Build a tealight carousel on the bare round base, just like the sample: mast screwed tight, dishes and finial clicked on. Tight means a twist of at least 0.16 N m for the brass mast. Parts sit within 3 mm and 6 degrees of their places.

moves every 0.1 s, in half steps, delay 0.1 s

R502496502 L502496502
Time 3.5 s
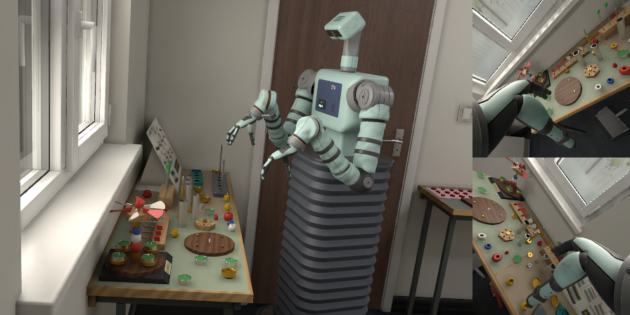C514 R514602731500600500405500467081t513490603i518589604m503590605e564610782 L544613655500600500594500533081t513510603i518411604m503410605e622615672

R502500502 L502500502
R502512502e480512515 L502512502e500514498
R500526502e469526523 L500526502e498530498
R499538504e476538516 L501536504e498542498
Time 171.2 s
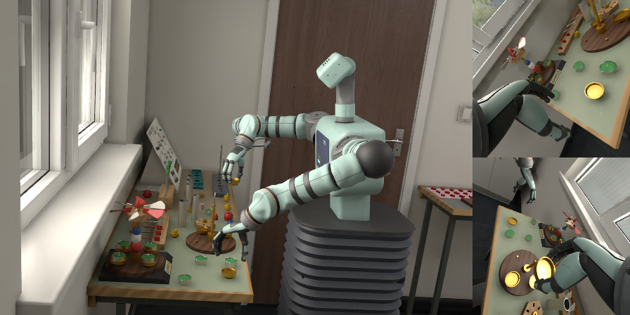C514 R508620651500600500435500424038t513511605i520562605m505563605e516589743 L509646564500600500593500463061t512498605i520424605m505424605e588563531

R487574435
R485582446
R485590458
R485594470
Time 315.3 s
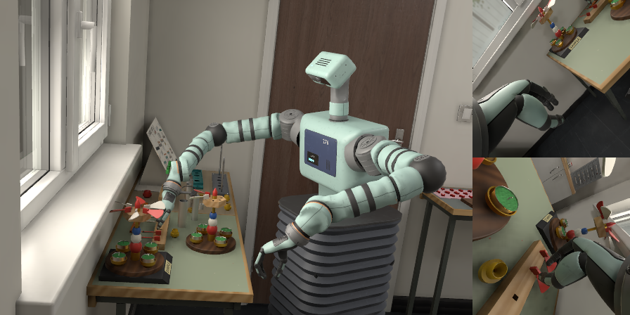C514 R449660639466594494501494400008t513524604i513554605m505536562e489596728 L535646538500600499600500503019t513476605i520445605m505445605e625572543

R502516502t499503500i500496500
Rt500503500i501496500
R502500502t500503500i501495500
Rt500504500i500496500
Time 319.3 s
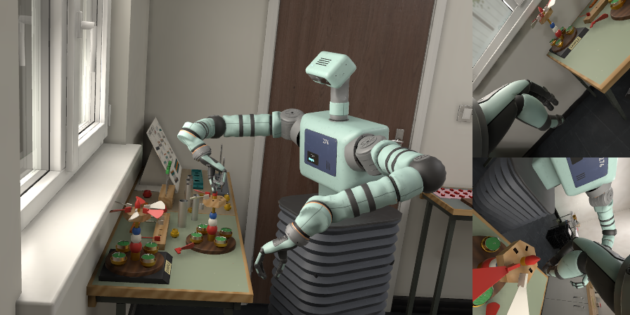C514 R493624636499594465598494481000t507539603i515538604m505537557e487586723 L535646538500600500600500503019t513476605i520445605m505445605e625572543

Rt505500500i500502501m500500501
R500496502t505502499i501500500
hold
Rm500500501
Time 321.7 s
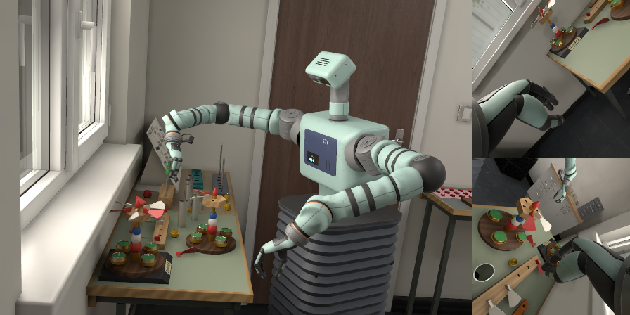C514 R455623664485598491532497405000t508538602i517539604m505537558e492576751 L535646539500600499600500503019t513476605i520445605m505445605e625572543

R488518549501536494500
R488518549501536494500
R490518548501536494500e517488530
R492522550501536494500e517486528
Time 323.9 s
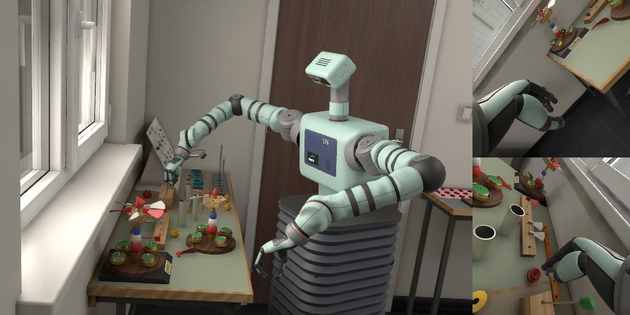C514 R450646709500600500438500422000t508538602i517540605m505537558e508570776 L535646539500600499600500503024t512480605i519439607m505449602e625572543

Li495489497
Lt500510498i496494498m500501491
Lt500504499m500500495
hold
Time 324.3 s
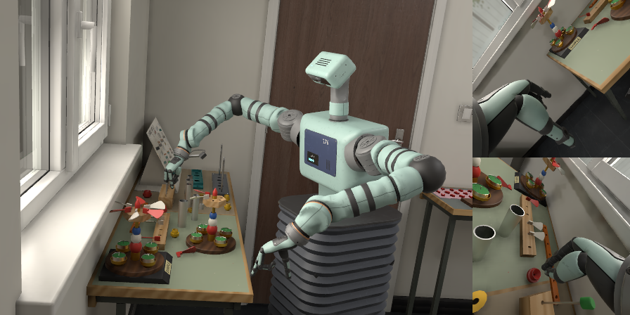C514 R450646708500600500438500422000t508538602i517540605m505537558e508570776 L535646539500600499600500503057t513509604i513416605m505464566e625572543

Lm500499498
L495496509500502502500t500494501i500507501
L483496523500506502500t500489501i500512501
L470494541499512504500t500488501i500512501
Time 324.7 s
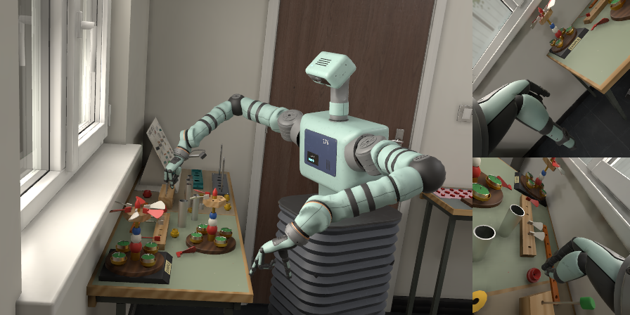C514 R450646708500600500438500422000t508538602i517540605m505537558e508570776 L534646539499600500600501502058t513509604i513414605m505463563e624572543

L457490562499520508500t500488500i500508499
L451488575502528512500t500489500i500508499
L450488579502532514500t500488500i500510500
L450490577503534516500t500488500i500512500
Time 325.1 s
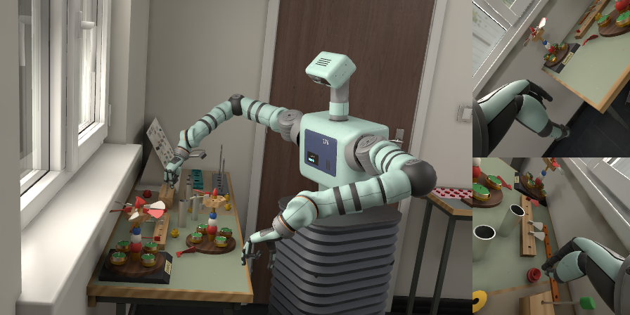C514 R450646708500600500438500422000t508538602i517540605m505537558e508570776 L525645552494600500599506487036t513494605i513428605m505463562e619576542

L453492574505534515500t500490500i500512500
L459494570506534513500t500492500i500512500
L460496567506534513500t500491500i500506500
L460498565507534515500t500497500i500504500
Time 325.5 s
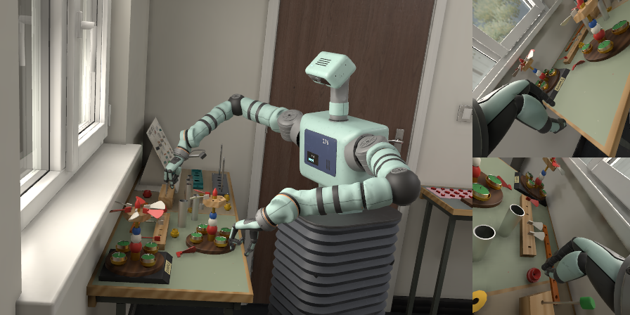C514 R450646709500600500438500422000t508538602i517540605m505537558e508570776 L513643568484599506591517462017t513482605i513442606m505463562e610583543

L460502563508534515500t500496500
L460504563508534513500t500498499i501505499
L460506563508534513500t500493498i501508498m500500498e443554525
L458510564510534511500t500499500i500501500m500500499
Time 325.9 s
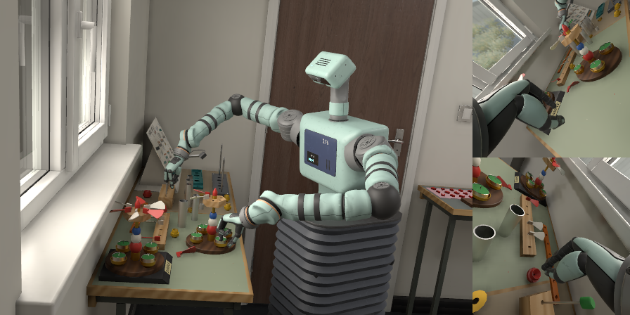C514 R450646709500600500438500422000t508538602i517540605m505537558e508570776 L503644583477596517576528441009t513477605i513447606m505463562e600594546

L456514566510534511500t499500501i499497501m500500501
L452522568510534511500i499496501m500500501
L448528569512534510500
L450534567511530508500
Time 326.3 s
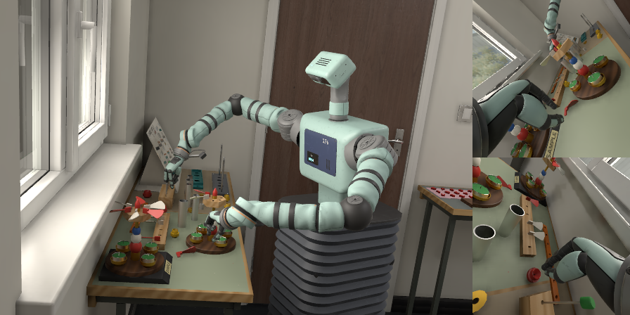C514 R450646709500600500438500422000t508538602i517540605m505537558e508570776 L493648598476592531555539426007t512475605i513447606m505463562e585607555

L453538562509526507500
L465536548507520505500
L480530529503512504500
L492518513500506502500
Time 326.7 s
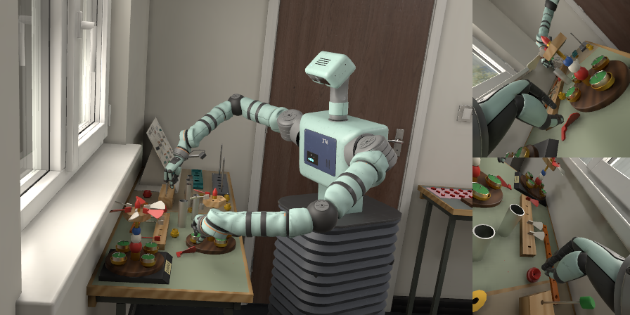C514 R450646709500600500438500422000t508538602i517540605m505537558e508570776 L482657612480588543536547420007t512475605i513447606m505463562e569615571

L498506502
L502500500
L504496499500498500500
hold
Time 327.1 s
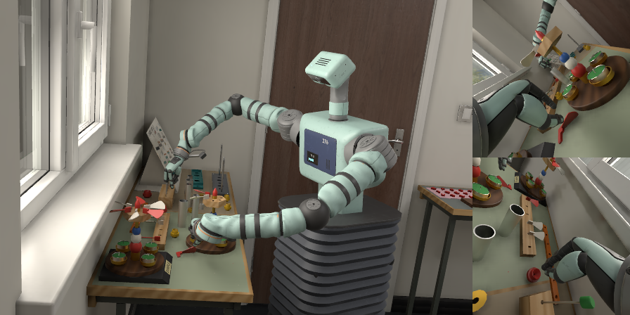C514 R450646709500600500438500422000t508538602i517540605m505537558e508570776 L481660614480588544534548419007t512475605i513447606m505463562e565616576

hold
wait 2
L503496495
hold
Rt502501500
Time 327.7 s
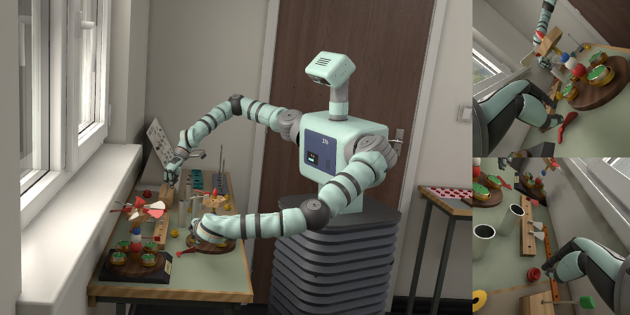C514 R450646709500600500438500422000t508538602i517540605m505537558e508570776 L481660614480588544534548419007t512475605i513447606m505463562e566616575

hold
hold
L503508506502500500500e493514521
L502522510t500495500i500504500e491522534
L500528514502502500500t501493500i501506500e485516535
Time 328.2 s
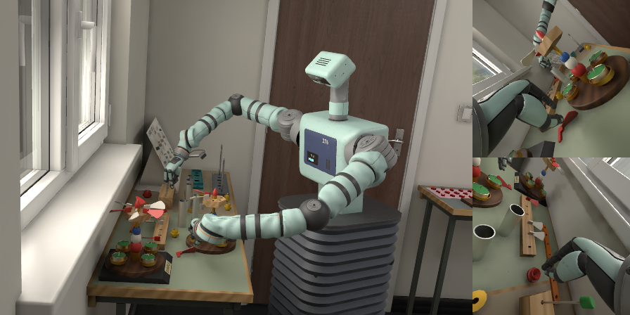C514 R450646709500600500438500422000t508538602i517540605m505537558e508570776 L481660614480587544534548420007t512475605i513447606m505463562e566617577

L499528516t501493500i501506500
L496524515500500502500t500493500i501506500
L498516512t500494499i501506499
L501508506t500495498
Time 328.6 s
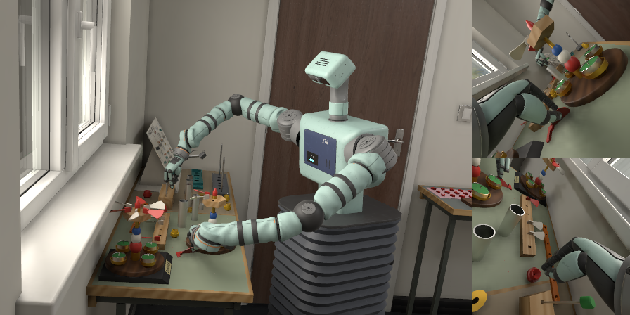C514 R450646709500600500438500422000t508538602i517540605m505537558e508570776 L480667617480587545533550420000t513468605i514453606m505463562e563620583

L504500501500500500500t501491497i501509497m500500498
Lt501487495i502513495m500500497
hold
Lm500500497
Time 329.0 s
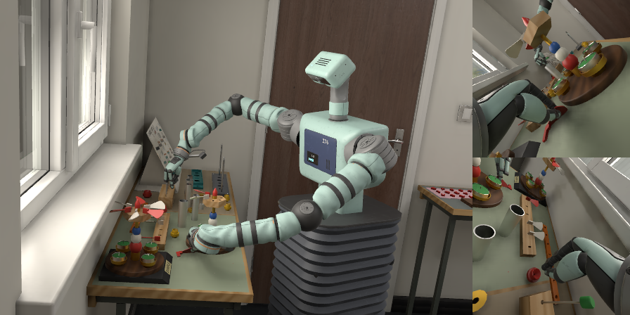C514 R450646709500600500438500422000t508538602i517540605m505537558e508570776 L479669618480587546534550420000t513465604i514455606m505463561e562621584

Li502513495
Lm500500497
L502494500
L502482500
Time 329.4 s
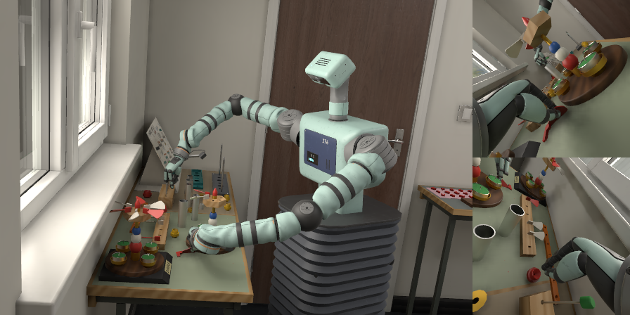C514 R450646709500600500438500422000t508538602i517540605m505537558e508570776 L479669618480587545534550420000t513465604i514456606m505463557e562621584

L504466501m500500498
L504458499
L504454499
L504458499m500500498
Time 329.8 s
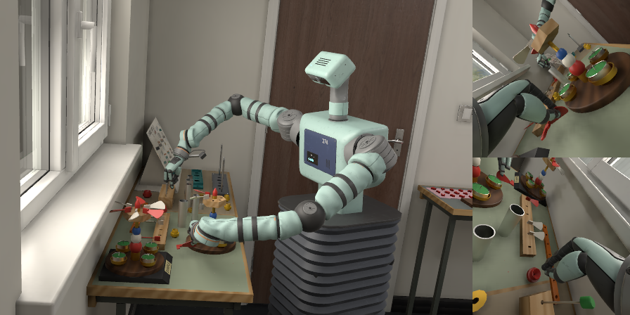C514 R450646709500600500438500422000t508538602i517540605m505537558e508570776 L479662618480587545534549420000t512465604i514456606m505463555e564620581

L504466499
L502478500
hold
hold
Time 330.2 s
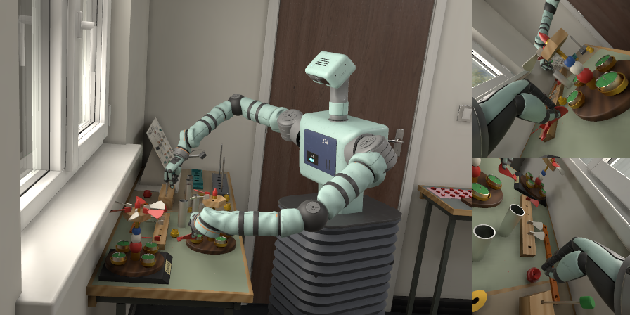C514 R450646709500600500438500422000t508538602i517540605m505537558e508570776 L479656618480587545534549420000t512465604i514456606m505463553e565618578

L504496499
R504494497 L504494499
R508486487t502497501i500503501m500500501 L508480499502500502500
R514476471498498502500t502489501i499511502m500500503 L512462500505500505500
R523464452491492509500t502484501i498516501m500500504 L518440499508498511500e523494470
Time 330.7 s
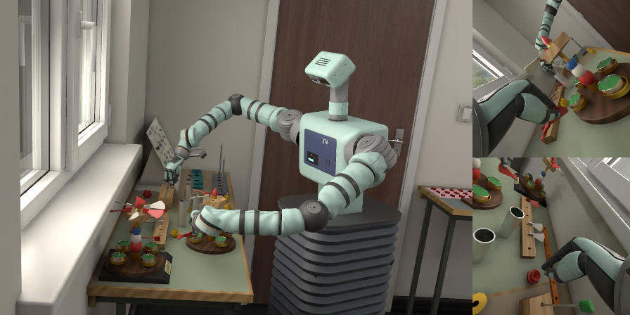C514 R451645707500600499438500422000t508536603i517541605m505537558e508570776 L480653618479586546533551420000t512465604i514456606m505463553e566618577

R529454441486486514500t502487501m500500504 L523422502511498518500e533496464
R533452440483484519500i498508500 L527410506516500524500e534506470
R531454442479482520500t501498501 L527406506519500527500e533512478
R528456447477480518500i498501500 L525406506521502529500t503488496m500499499e528514487
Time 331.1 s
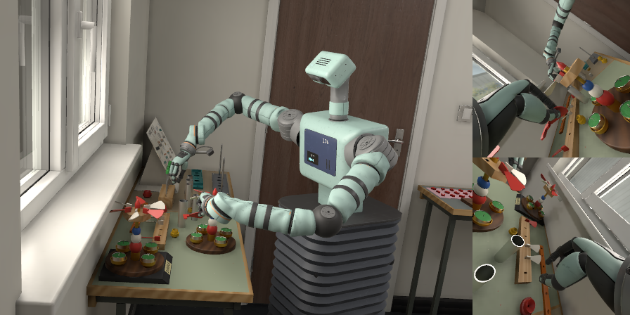C514 R456636694489599488447484417011t511522604i515556606m505537562e509568776 L484636619467578554525562426000t512465604i514456606m505463553e573618569

R524458449477478518500t501501500 L524408508521502531500e521516495
R523462454477478518500i499499499 L526408508521502531500
R523464456474480516500t502501500i499499499 L526408508519504529500
R522468460476482514500e490484487 L523416506516506524500e503508506
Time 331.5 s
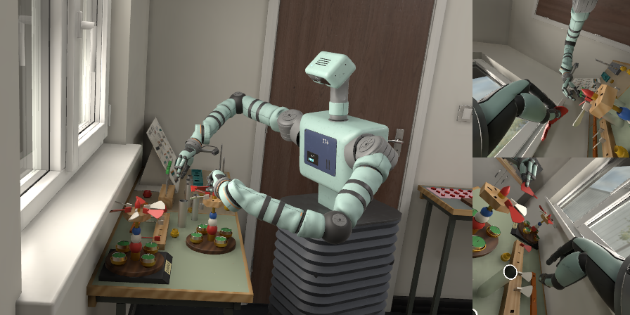C514 R461627683479592468465462414010t512523604i513556606m505537563e510568777 L489615621451560564509576436000t513465605i514456606m505462552e579621567

R521470464478482514500e484466476 L523428504511504518500e499506506
R520468462476480514500 L519444503508502515500e498510511
R522468462476478512500 L514460502508502509500e496508511
R522468462475478510500 L508476501e495502505
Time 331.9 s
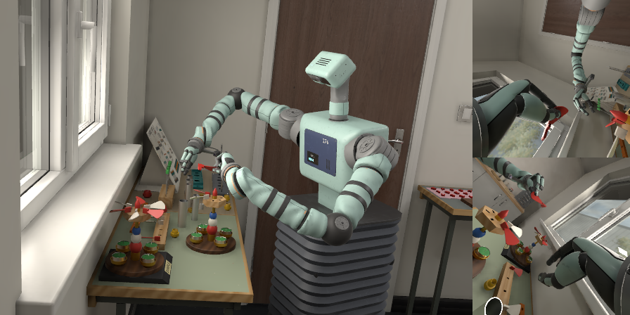C514 R465620674476582448483444419010t513524604i513555605m505537563e508563774 L493601622446548569497581442000t513465605i514456606m505462552e580623568

R520466460473478510500
R520466460473478510500 L502496500
R520466460473478508500
R520466460473478508500
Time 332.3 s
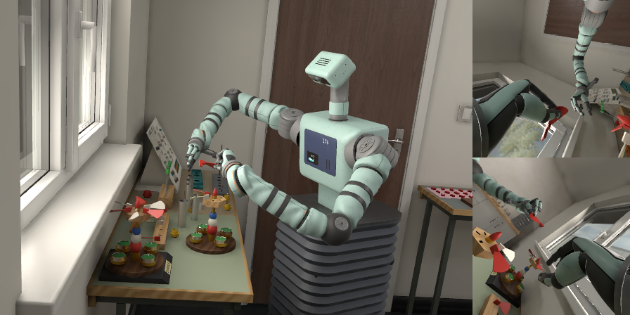C514 R468613666480570432498430429010t513524604i513555605m505537563e504564770 L493599623446547570496582442000t513465605i514456606m505462552e580623568

R520464458473478508500
R519462456473478506500
R519462454472478504500
R522462450472478504500
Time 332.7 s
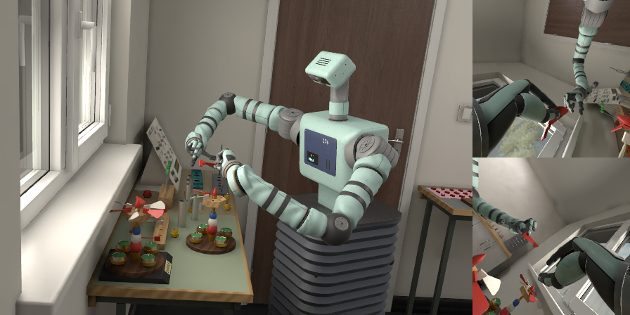C514 R473604655491551415515416448010t513524604i513555605m505537563e499568764 L493599623446547570496582443000t513465605i514456606m505462552e580623568

R524460446472476502500
R523460442474478502500
R522466438478482502500
R519478444486490500500
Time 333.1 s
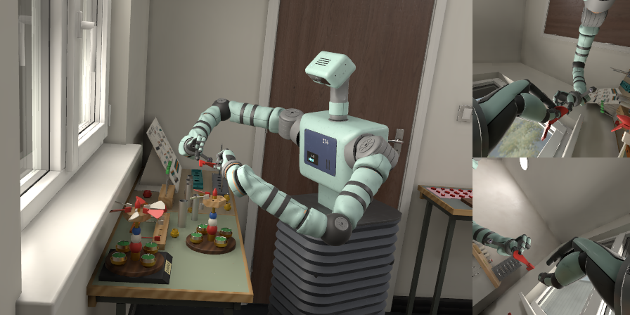C514 R478596642506533406524408469010t513524604i513555605m505537563e493573753 L493599623446547570496582443000t513465605i514456606m505462552e580623568

R514490459e485506460
R507496479e492500477
R503496493
hold
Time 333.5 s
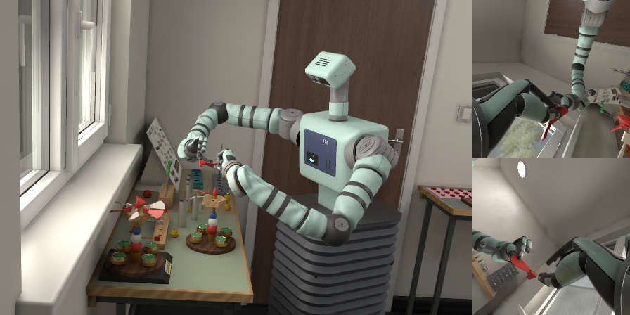C514 R480594634509529405525407474010t513524604i513555605m505537563e490575745 L493599622446547570496582443000t513465605i514456606m505462552e580623568

hold
hold
hold
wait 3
R503498491502498500500
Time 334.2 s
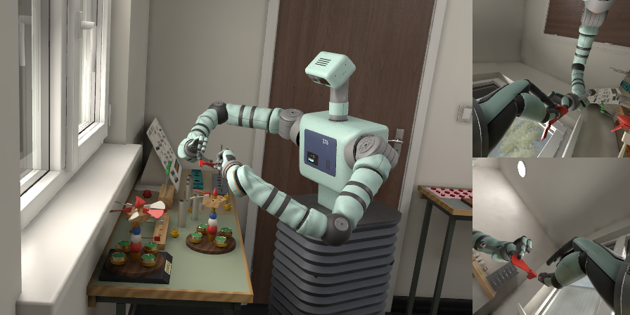C514 R480594634509529405524407474010t513524604i513555605m505537563e490576745 L493599622446547570496582443000t513465605i514456606m505462552e580623568

R503500481502496498500 L502498502
R504502477
R506504477500498500500
R506504477
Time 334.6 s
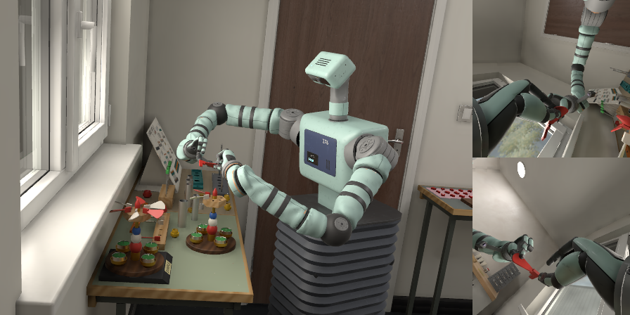C514 R480594631511530405524407474010t513524604i513555605m505537563e489576742 L493599623446547570496582443000t513465605i514456606m505462552e580623568

R506504477
R504504477
R505504479
hold
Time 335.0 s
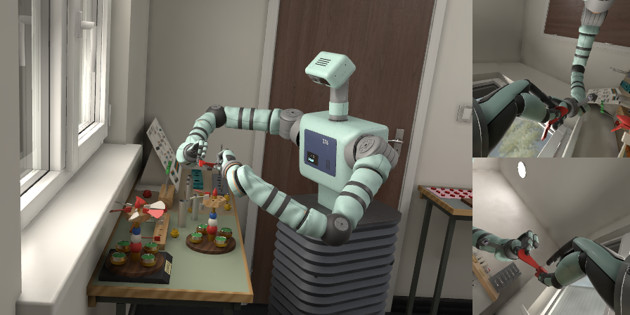C514 R481596626512530405524407474010t513524604i513555605m505537563e488578737 L493599623446547570496582443000t513465605i514456606m505462552e580623568

R504498497
hold
Rt500502500i500498500
Rt500504500i500496500
hold
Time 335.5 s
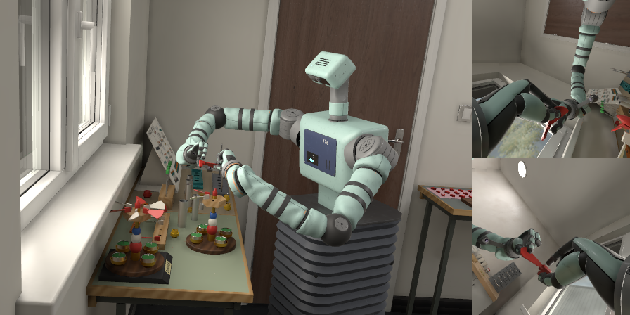C514 R482597624512529405524407474010t513524604i513555605m505537563e488579736 L493599623446547570496582443000t513465605i514456606m505462552e580623568

Rt499504500i500496500
Rt500504500i501496500
Rt500504500i501496500
Rt500504500i500495500
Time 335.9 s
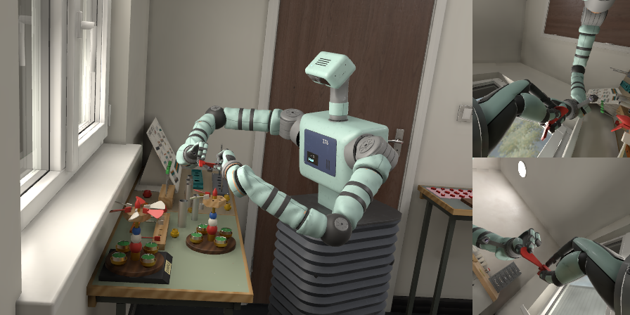C514 R481597624512530405524407474002t513529604i513550605m505537563e488579736 L493599623446547570496582443000t513465605i514456606m505462552e580623568

Rt500504500i500496500
Rt500504500i500495500
Rt500502499i500498499
Rt500506497i501494497m500500498
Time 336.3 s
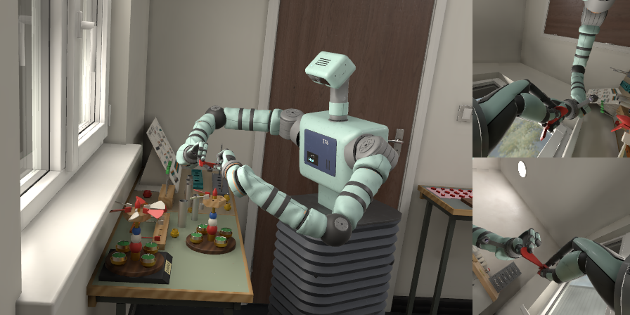C514 R481597624512530405524407474000t513531605i513547606m505537563e488579736 L493599623446547570496582443000t513465605i514456606m505462552e580623568

Rt501506497i502493496m500500497
Rt501510498i502491497
Ri501492498m500500497
Rm500500497
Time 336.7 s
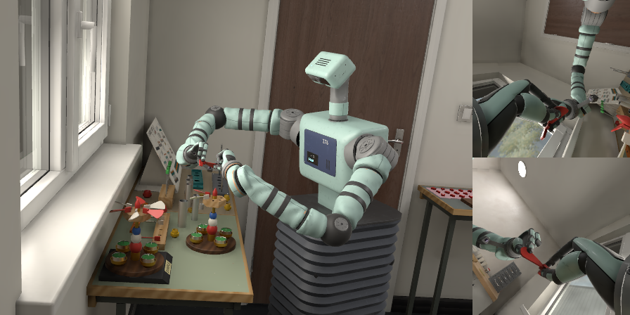C514 R481597624512530405524407474000t513532604i514545605m505537560e488579736 L493599623446547570496582443000t513465605i514456606m505462552e580623568

Ri501491497
Rm500500497
Lt502491496i502510496
Lt501497499i501503499
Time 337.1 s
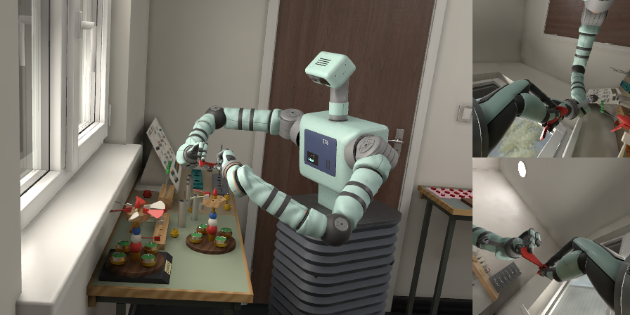C514 R481597624512530405524407474000t513533605i514546606m505537557e488579736 L493599623446547570496582443000t513465605i514456606m505462552e580623568

Rm500501498 Lt500501500i500499500
Lt500501500i499499500
Lt500502500i499498500
Lt500502500i499498500
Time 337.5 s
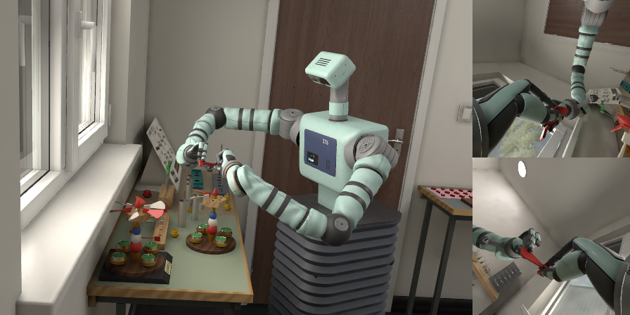C514 R481597624512530405524407474000t513533605i514546606m505538554e488579736 L493599623446547570496582443000t513467605i514454606m505462552e580623568

Lt500506500i499494500m500500501
Lt500507500i499493500m500500502
Lm500501506
Lm500503505
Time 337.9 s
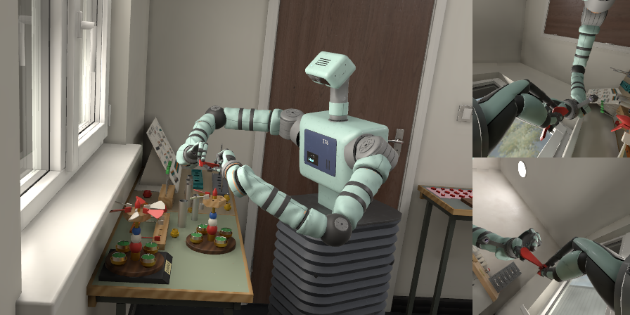C514 R481597624512530405524407474000t513533605i514546606m505538554e488579736 L493599623446547570496582443005t513473605i513448606m505462554e580623568

Lm500501506
Lm500499503
L504496499m500499503
L511490492
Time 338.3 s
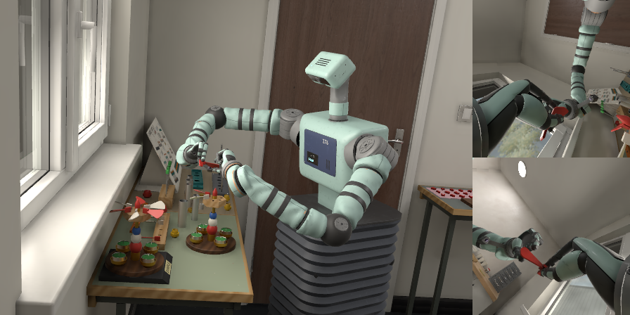C514 R481597624512530405524407474000t513533605i514546606m505538554e488579736 L493599623446547570496582443007t513475605i513446606m505463560e580623568

L518484483m500500502
L521482476
L521480476
L521480476498500500500
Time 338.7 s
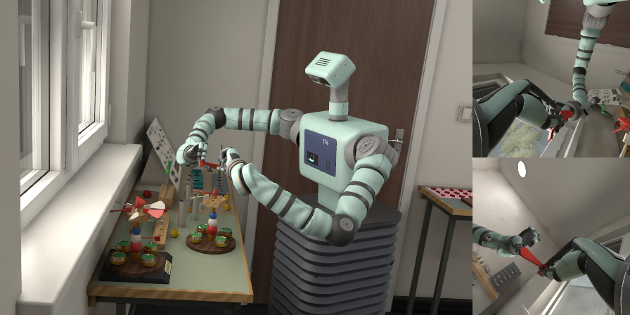C514 R482597624512530405524407474000t513533605i514546606m505538554e488579736 L496596618446547570496582442007t513475605i513446606m505463562e582622566

L524480474498496498500
L535480466495488495500
L546480456492482491500
L553482453490476487500
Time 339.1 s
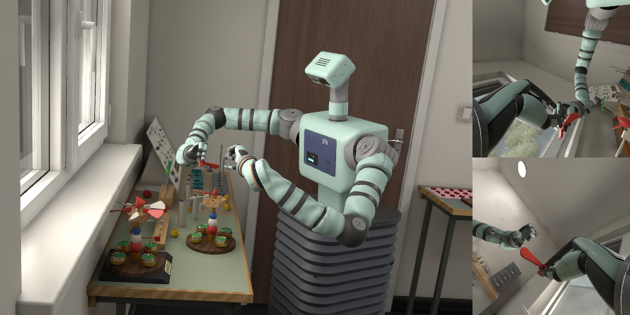C514 R481597624512530405524407474000t513533605i514546606m505538554e488579736 L501593612444550566501580440007t513475605i513446606m505463562e589620560

L557486452487472484500
L556488457487472482500e588440453
L552490461487472482500
Rt502509497 L549492466489472482500
